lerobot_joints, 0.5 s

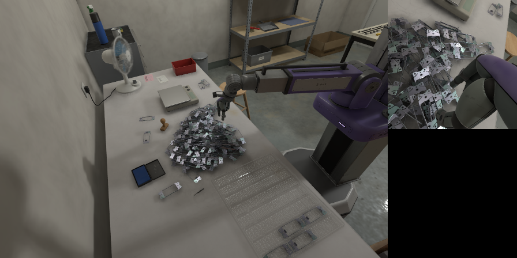R joints 11 94 110 -18 -84 83, 672 -154 122, 13 30 -95, 0 -95 -30, 25, tips 16 17 123, 15 77 123, 6 36 87, -9 32 78, -18 32 70. Torso joints 554. Base. Camera 964 644 819, -12 -73 -68, -97 24 -9
{"j1.pos": 10.6, "j2.pos": 93.9, "j3.pos": 110.5, "j4.pos": -18.2, "j5.pos": -83.9, "j6.pos": 83.3, "grip.pos": 26, "thumb_x.pos": 15.6, "thumb_y.pos": 17.2, "thumb_z.pos": 122.5, "index_x.pos": 15.4, "index_y.pos": 77.5, "index_z.pos": 123.3, "middle_x.pos": 6.2, "middle_y.pos": 36.1, "middle_z.pos": 86.6, "ring_x.pos": -8.6, "ring_y.pos": 31.7, "ring_z.pos": 78.0, "little_x.pos": -18.5, "little_y.pos": 32.3, "little_z.pos": 70.0, "t1.pos": 554.0, "forward.pos": 0.0, "left.pos": 0.0, "turn_left.pos": 0.0}

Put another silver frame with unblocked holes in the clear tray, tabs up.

{"j1.pos": 20.7, "j2.pos": 92.8, "j3.pos": 85.4, "j4.pos": -27.0, "j5.pos": -76.5, "j6.pos": 57.3, "grip.pos": 26, "thumb_x.pos": 15.7, "thumb_y.pos": 17.3, "thumb_z.pos": 122.5, "index_x.pos": 15.3, "index_y.pos": 77.4, "index_z.pos": 123.3, "middle_x.pos": 6.7, "middle_y.pos": 35.6, "middle_z.pos": 86.0, "ring_x.pos": -8.6, "ring_y.pos": 31.6, "ring_z.pos": 77.7, "little_x.pos": -18.2, "little_y.pos": 32.5, "little_z.pos": 70.4, "t1.pos": 554.0, "forward.pos": 0.0, "left.pos": 0.0, "turn_left.pos": 0.0}
